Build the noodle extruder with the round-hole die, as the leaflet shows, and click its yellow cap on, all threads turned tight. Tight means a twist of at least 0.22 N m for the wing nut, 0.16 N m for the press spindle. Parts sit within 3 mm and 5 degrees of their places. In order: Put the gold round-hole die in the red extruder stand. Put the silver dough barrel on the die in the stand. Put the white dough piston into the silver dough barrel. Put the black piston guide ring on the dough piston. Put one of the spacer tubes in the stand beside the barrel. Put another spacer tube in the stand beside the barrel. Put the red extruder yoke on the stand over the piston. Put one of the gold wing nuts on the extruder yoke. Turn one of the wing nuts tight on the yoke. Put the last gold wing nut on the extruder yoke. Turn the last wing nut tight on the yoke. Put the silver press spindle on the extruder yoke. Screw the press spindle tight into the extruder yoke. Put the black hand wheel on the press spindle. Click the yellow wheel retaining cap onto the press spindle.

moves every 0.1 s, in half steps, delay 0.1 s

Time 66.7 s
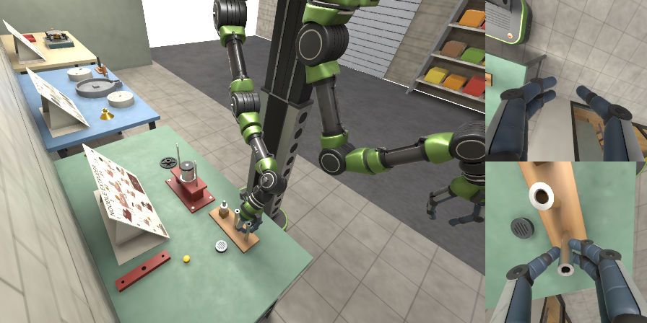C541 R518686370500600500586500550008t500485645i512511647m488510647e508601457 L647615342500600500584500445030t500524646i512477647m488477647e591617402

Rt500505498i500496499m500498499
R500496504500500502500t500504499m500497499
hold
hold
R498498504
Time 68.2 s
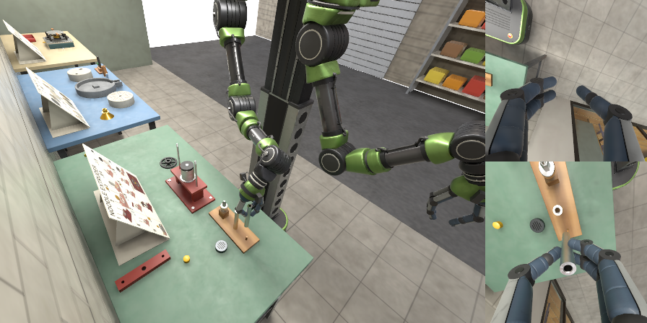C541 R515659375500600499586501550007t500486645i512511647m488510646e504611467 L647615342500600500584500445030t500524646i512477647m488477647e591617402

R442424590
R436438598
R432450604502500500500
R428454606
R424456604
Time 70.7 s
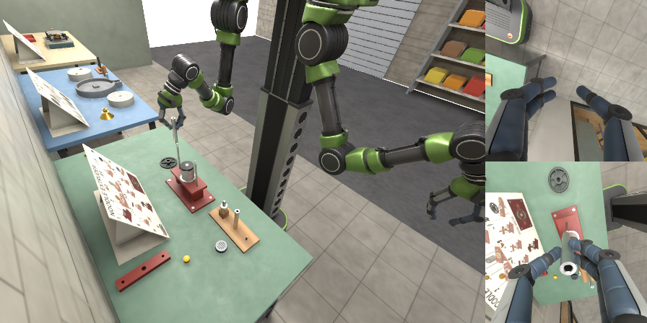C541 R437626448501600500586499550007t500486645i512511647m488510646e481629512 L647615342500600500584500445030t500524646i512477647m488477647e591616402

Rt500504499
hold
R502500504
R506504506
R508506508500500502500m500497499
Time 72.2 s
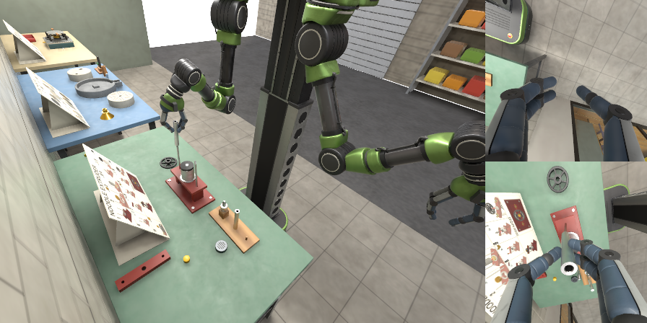C541 R438630449500600500586500550007t500486645i512511647m488510646e483630516 L647615342500600500584500445030t500524646i512477647m488477647e591616402

R498560500
R498588500
R496600500
R498604500498500500500
R500602500
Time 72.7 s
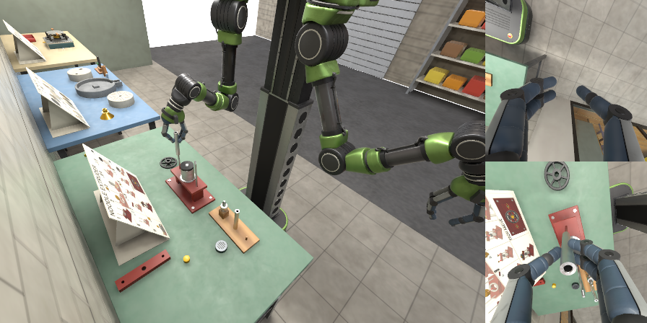C541 R437648448500600501586500550007t500486645i512511647m488510646e488630525 L647615342500600500584500445030t500524646i512477647m488477647e591616402

R500592502
R500578504
R500560504
R500544504
R500526502
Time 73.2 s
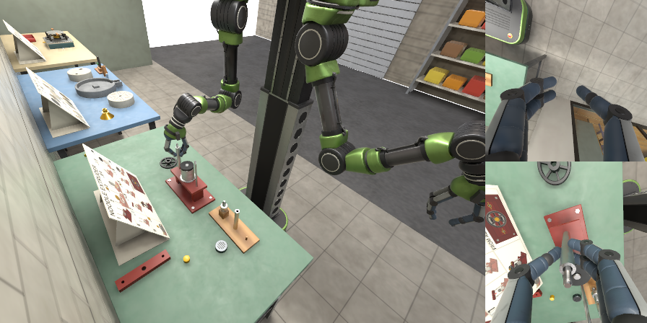C541 R437664448500600500586500550007t500486645i512511647m488510646e491629531 L647615342500600500584500445030t500524646i512477647m488477647e591616402

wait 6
R500500502
hold
hold
Rt500503499i500497499m500498499
Rt500501500i500499500m500499500
Rt500498500i500502500m500502500
Rt500497500i500503500m500503500
Rt500496500i500504500m500505500
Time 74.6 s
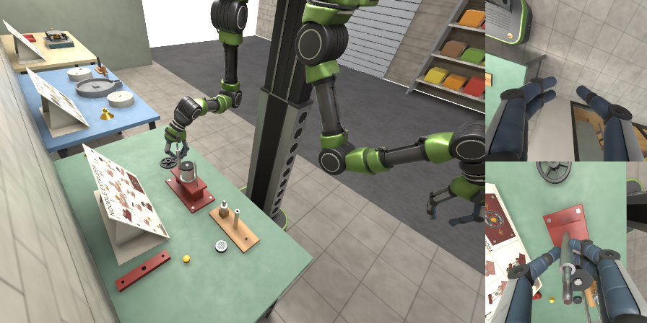C541 R437666448500600500586500550010t500484645i512512647m488511646e491629531 L647615342500600500584500445030t500524646i512477647m488477647e591616402

Rt500492500i500510500m500510500
Rt500486500i500516499m500517500
Rt500489500m500514500
Ri500509500
Rm500504500
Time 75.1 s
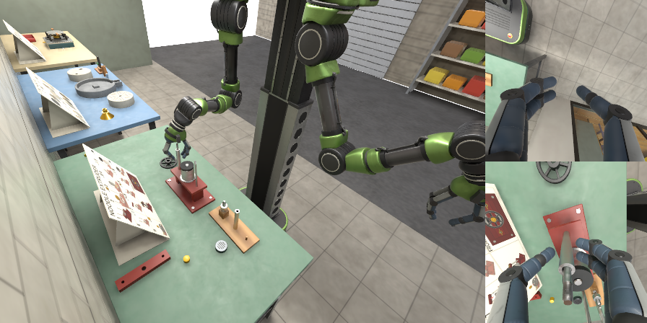C541 R437666448500600500586500550038t500471645i512527646m488526646e491629532 L647615342500600500584500445030t500524646i512477647m488477647e591616402

hold
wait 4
R500498502
R500484502
R500462502
R500434502
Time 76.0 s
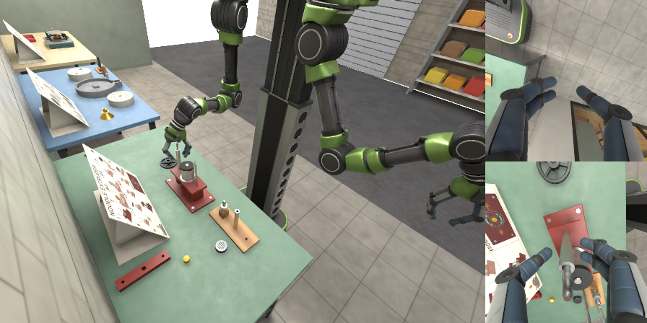C541 R438663448500600500586500550042t500470645i512529647m488529646e491629531 L647615342500600500584500445030t500524646i512477647m488477647e591616402

R502406500
R514390488
R534388470
R556408448
R578442430
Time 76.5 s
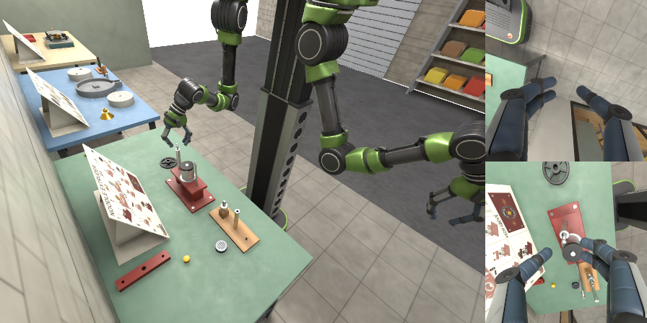C541 R442642443499600499586501550042t500470645i512529647m488529646e486630521 L647615342500600500584500445030t500524646i512477647m488477647e591616402

R590476418
R598500412
R600514412
R600520412
R598522412
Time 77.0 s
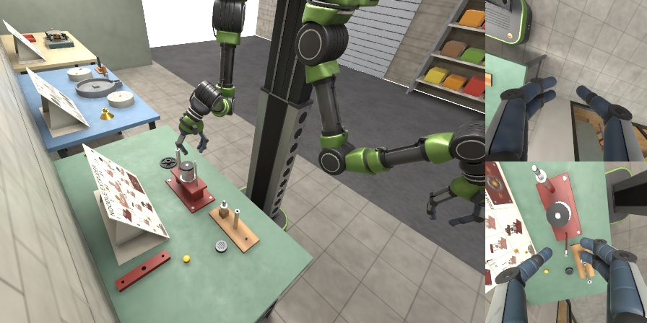C541 R463641424499600500586501550042t500470645i512529647m488529646e485629507 L647615342500600500584500445030t500524646i512477647m488477647e591617402

R598522410
R598522410
R598522410
R598524412
R598526412
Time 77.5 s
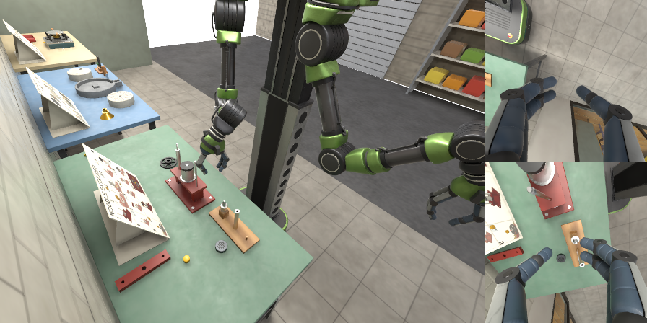C541 R485646403499600500586500550042t500470645i512529647m488529646e490625491 L647615342500600500584500445030t500524646i512477647m488477647e591617402

R596536416
R590550420
R578570432
R560588446
R540592466
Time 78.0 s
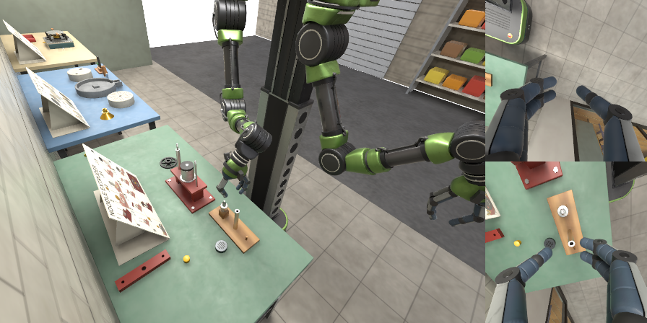C541 R504659386499600501586500550042t500470645i512529647m488529646e498618478 L647615342500600500584500445030t500524646i512477647m488477647e591617402

R520584482
R508562494
R502534500
hold
hold
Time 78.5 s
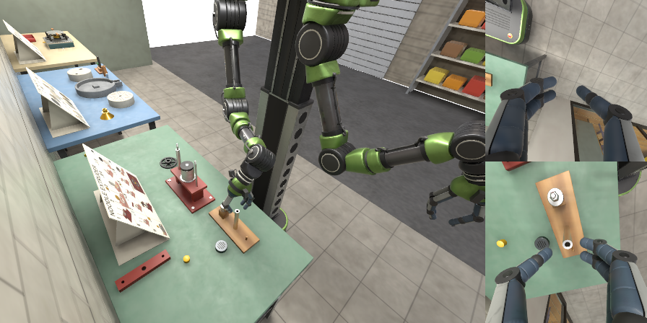C541 R507671384500600500586500550042t500470645i512529647m488529646e499617476 L647615342500600500584500445030t500524646i512477647m488477647e591617402

hold
hold
R498520504t500505500i500494500m500495500
R498542504
R498560504
R500562502t500505500i500494500m500495500
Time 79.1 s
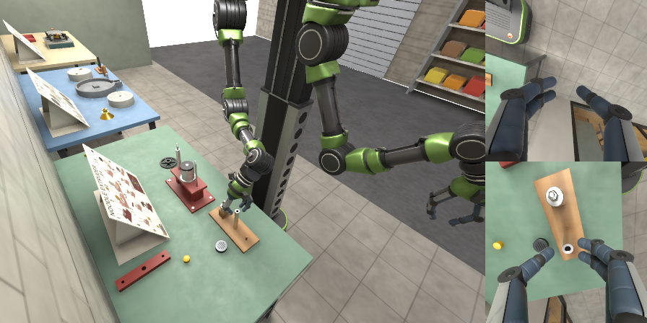C541 R506677384500600500586500550033t500474645i512524647m488524646e499617476 L647615342500600500584500445030t500524646i512477647m488477647e591617402

R500554502t500504500i500494500m500495500
R500542502t500504500i500494500m500495500
R500524504t500504500i500494500m500495500
Rt500504500i500494500m500495500
R500502504t500504500i500494500m500495500
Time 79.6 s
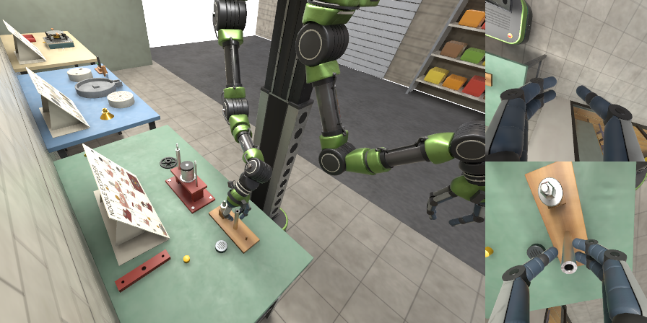C541 R506686384500600500586500550020t500480645i512516647m488518647e499617475 L647615342500600500584500445030t500524646i512477647m488477647e591617402

Rt500504500i500494500m500495500
Rt500504500i500494499m500495500
Rt500504500i500494499m500495500
Rt500504500i500494500m500495500
Rt500501500i500499500m500499500
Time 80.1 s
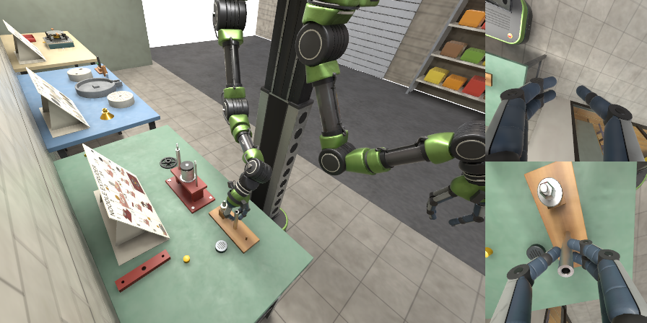C541 R506686384500600500586500550009t500485646i512510647m488512647e499617475 L647615342500600500584500445030t500524646i512477647m488477647e591617402

Rt500504498i500497498m500498498
Rt500507497i500496497m500496498
Rt500506497
R500494502t500506498i500494498m500495498
R500472502
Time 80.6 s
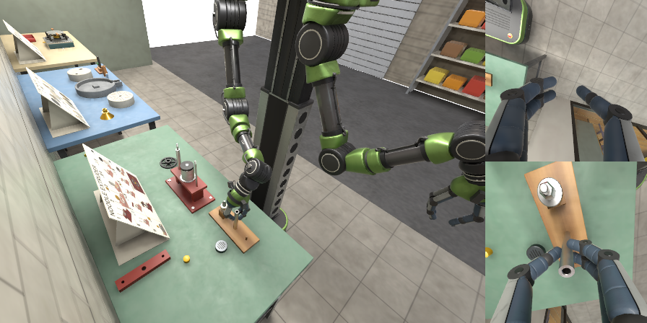C541 R506686384500600500586500550008t500486645i512509646m488512646e499617475 L647615342500600500584500445030t500524646i512477647m488477647e591617402

R500446504
R498416504500498500500
R492394508500496500500
R478382520500494500500
R460382536500492500500
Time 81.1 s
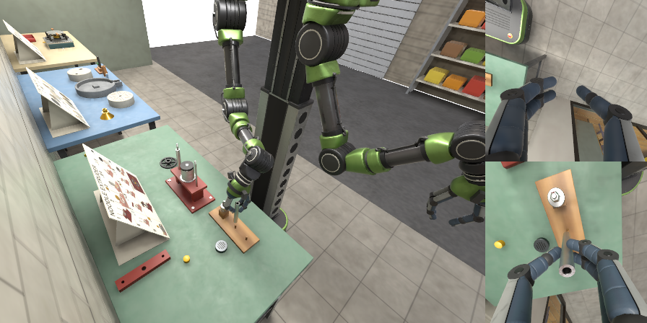C541 R505668385500600499585500552007t500486645i512509647m488512646e498618478 L647615342500600500584500445030t500524646i512477647m488477647e591617402

R442392550502492500500
R430402562502492500500
R420412570502492500500
R416418574500492500500
R414420574500492500500
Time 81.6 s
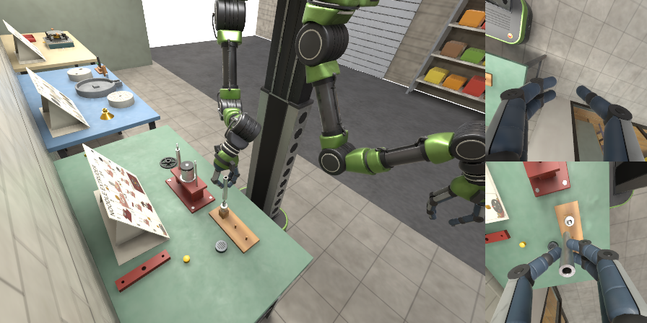C541 R490647397500600499582500557007t500486645i512509647m488512646e492623487 L647615342500600500584500445030t500524646i512477647m488477647e591617402

R414422574502492500500
R412422574502492500500
R414424576502492500500
R416428574500492500500
R420438568500492502500
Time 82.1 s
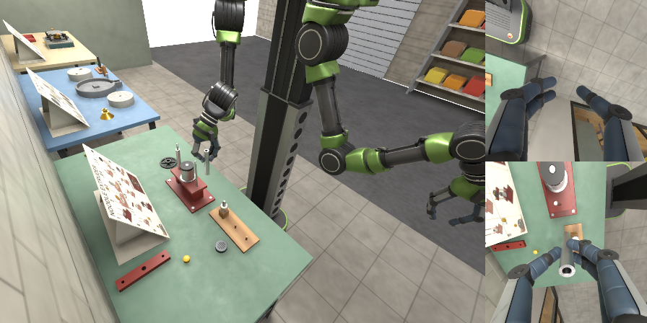C541 R471630413501600499578499562007t500486645i512509647m488512646e486626494 L647615342500600500584500445030t500524646i512477647m488477647e591617402

R434460556502494502500
R452486542502496502500
R474500526
R488502514500498500500
hold
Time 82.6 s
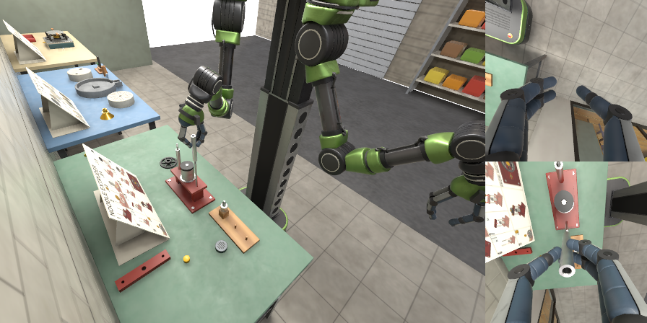C541 R461626421500600500576500565007t500486645i512509647m488512646e483627497 L647615342500600500584500445030t500524646i512477647m488477647e591616402

hold
hold
R500500502
R504502502
R506506502500500502500
R506510502
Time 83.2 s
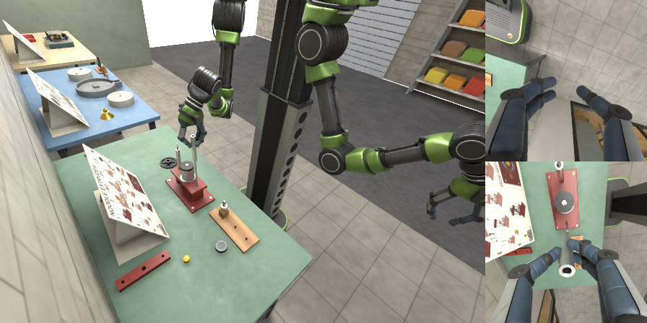C541 R461626421500600500576500565007t500486645i512509647m488512646e483627497 L647615342500600500584500445030t500524646i512477647m488477647e591617402

R504512502
R502512502
R500512504
R500512504
R500498504
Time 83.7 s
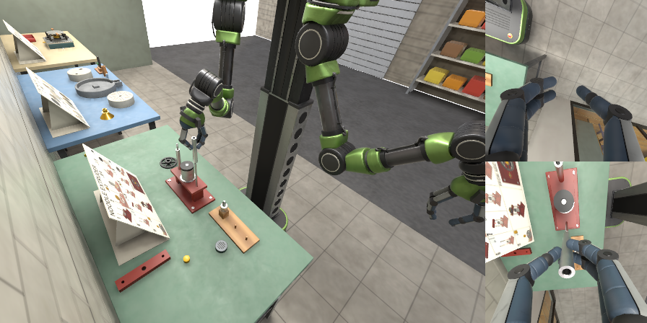C541 R462629421500600500576500565007t500486645i512508646m488511646e483627499 L647615342500600500584500445030t500524646i512477647m488477647e591616402

hold
hold
hold
hold
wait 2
R500504502
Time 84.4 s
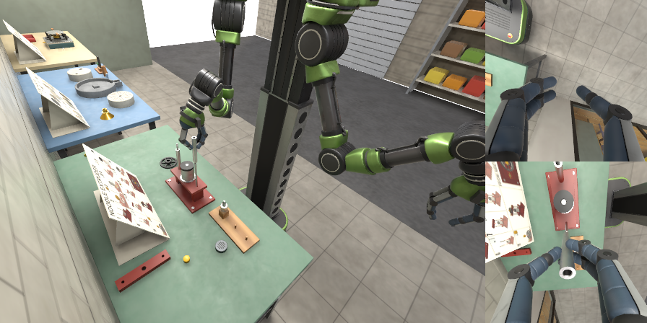C541 R462628421500600500576500565007t500486645i512508646m488511646e483627499 L647615342500600500584500445030t500524646i512477647m488477647e591617402

R500508502
R500508504
R500498504
hold
hold
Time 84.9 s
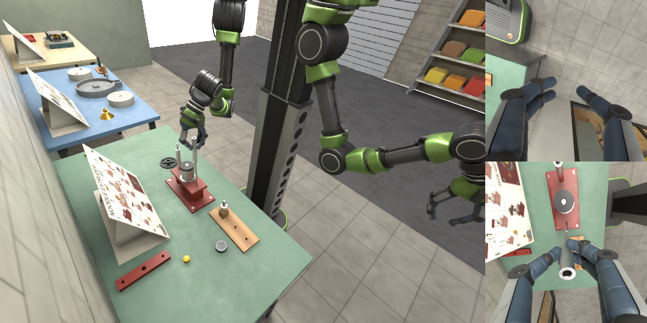C541 R462629421500600500576500565007t500486645i512508646m488511646e483627499 L647615342500600500584500445030t500524646i512477647m488477647e591617402

hold
hold
hold
R500488504t500506498i500496499m500496500
R500480504
R500480502
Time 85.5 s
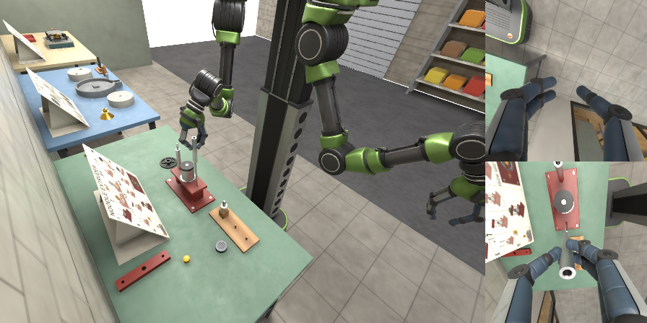C541 R462628421500600500576500565007t500486645i512508646m488512647e483627498 L647615342500600500584500445030t500524646i512477647m488477647e591617402

hold
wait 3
R500498504
hold
R500496504
hold
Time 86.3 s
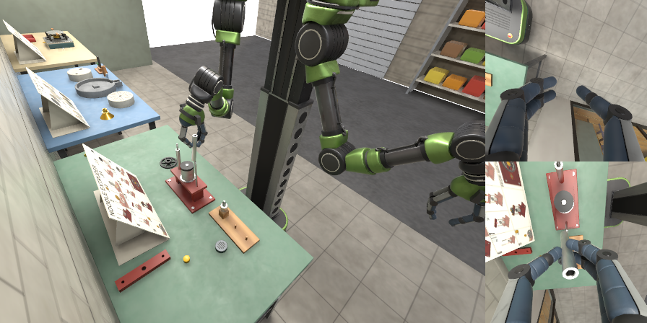C541 R462626421500600500576500565007t500486645i512508647m488512647e483627497 L647615342500600500584500445030t500524646i512477647m488477647e591617402

hold
Ri500495498m500495498
hold
hold
R502502504
R504506506
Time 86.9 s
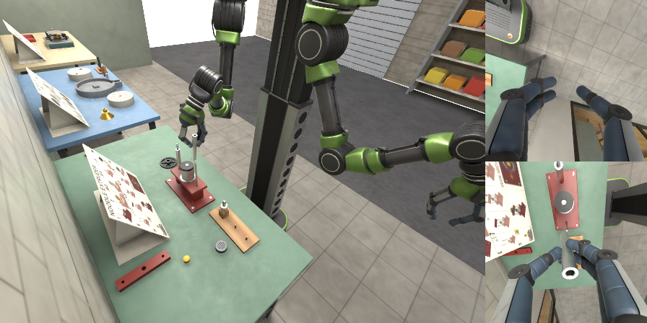C541 R462626421500600500576500565007t500486645i512508647m488512647e483627497 L647615342500600500584500445030t500524646i512477647m488477647e591617402

R506510506
R506510508
R506510508
R504510506
R502512504
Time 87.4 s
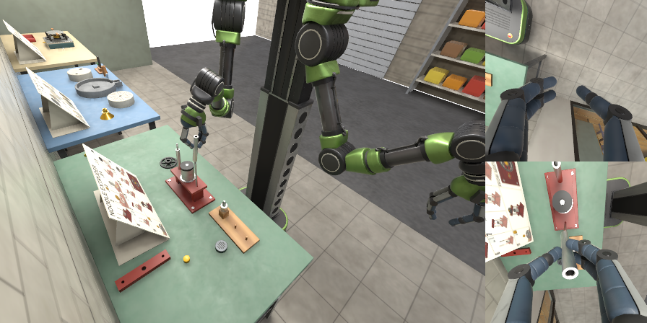C541 R463628422500600500576500565007t500486645i512508647m488512647e484627499 L647615342500600500584500445030t500524646i512477647m488477647e591617402

R502514502
R500514502
R500512504
hold
hold
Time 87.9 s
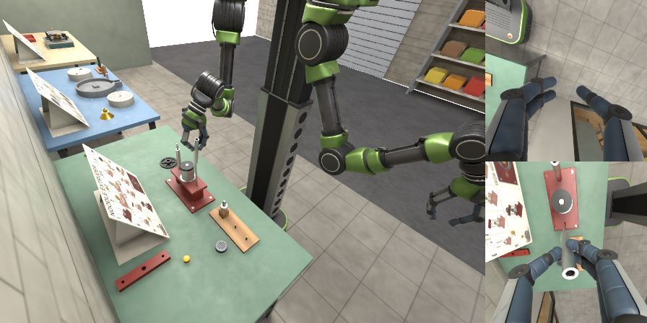C541 R463631422500600500576500565007t500486645i512508647m488512647e484628501 L647615342500600500584500445030t500524646i512477647m488477647e591617402

hold
R498536500
R494576500m500494497
R492612500
R494626500
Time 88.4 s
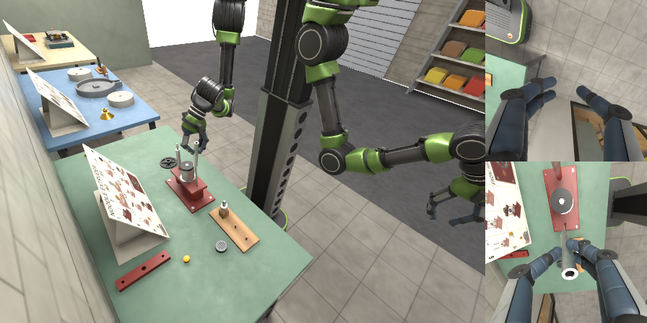C541 R462639421500600500576500565006t500486645i512508646m488511647e484629507 L647615342500600500584500445030t500524646i512477647m488477647e591616402

R496624500
R500612500
R502588500
R502564500
R502536500
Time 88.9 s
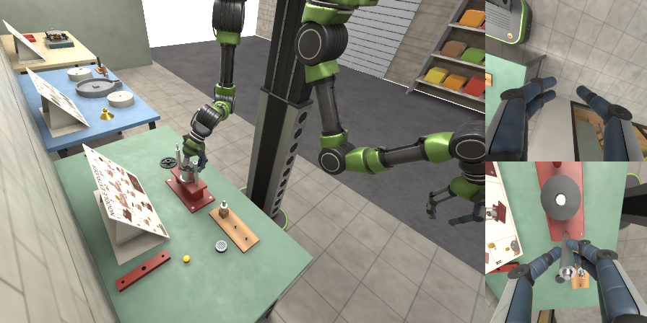C541 R461663421500600501576500565007t500486645i512508647m488511646e485630515 L647615342500600500584500445030t500524646i512477647m488477647e591616402

hold
hold
hold
R500498502500500500500m500496499
hold
hold
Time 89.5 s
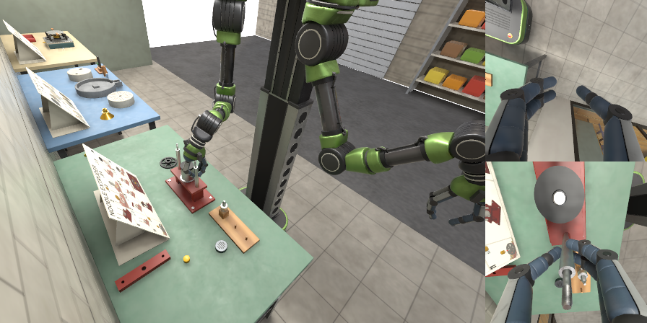C541 R461666421500600500576500565007t500486645i512508647m488511646e486630516 L647615342500600500584500445030t500524646i512477647m488477647e591616402

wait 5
Rt500504499i500497499m500497499
R500500500t500501500i500499500m500499500
R502500498t500499500i500501500m500501500
Rt500498500i500502500m500503500
Rt500496500i500503500m500504500
Rt500495500i500505500m500505500
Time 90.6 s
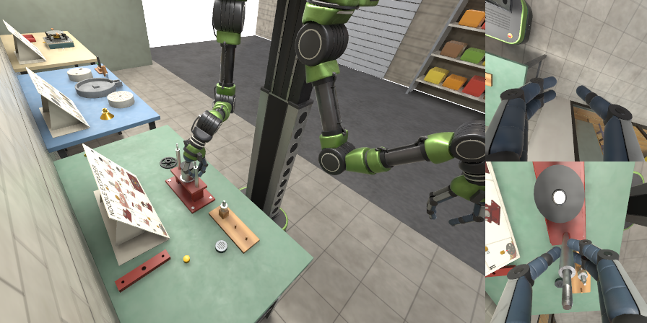C541 R462666421500600501576500565011t500484645i512511647m488513646e486630516 L647615342500600500584500445030t500524646i512477647m488477647e591617402

Rt500487500i500517499m500513500
Rt500480500i500526498m500520500
Rt500476500i500529499m500525500
Rt500484500i500519500
Rm500511500
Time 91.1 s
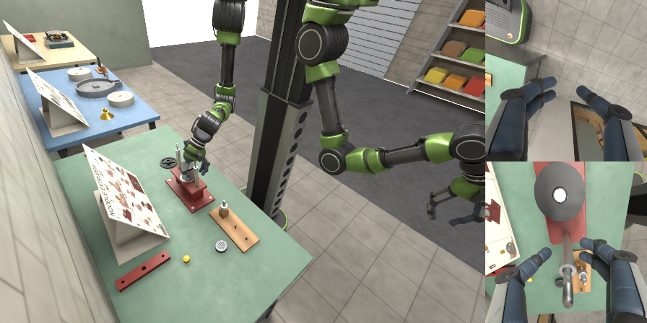C541 R462666421500600500576500565057t500461646i512537646m488535647e486630516 L647615342500600500584500445030t500524646i512477647m488477647e591616402

Ri500502500
hold
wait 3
R500494504
R500474504
R500450504500502500500
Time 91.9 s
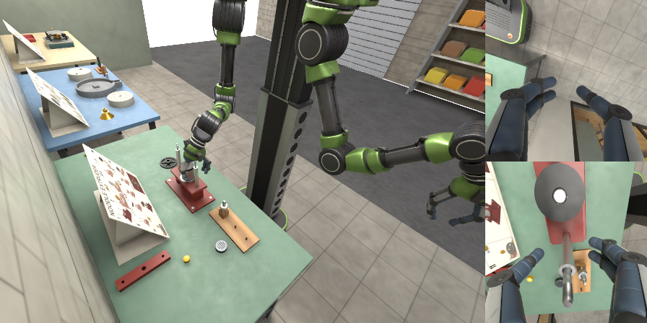C541 R462665421500600501576500565068t500457646i512542646m488542647e486630516 L647615342500600500584500445030t500524646i512477647m488477647e591617402

R498422504498512500500
R492406510500524500500
R478408526500544498500
R460426546500558498500
R440468564500568500500
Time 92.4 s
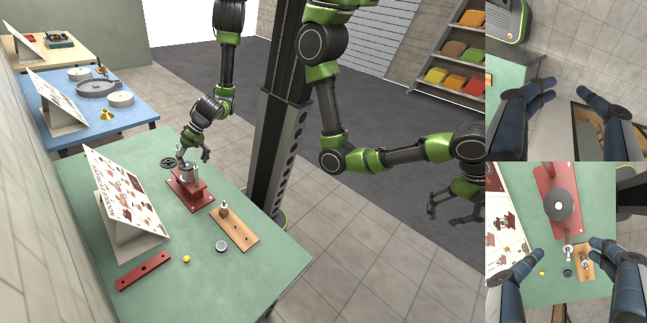C541 R458648424500600500589500546068t500457646i512542646m488542647e485629510 L647616342500600500584500445030t500524646i512477647m488477647e591616402

R424506568500570500500
R410532554502572500500
R400542528502572500500
R400542500502568500500
R406538482502562502500
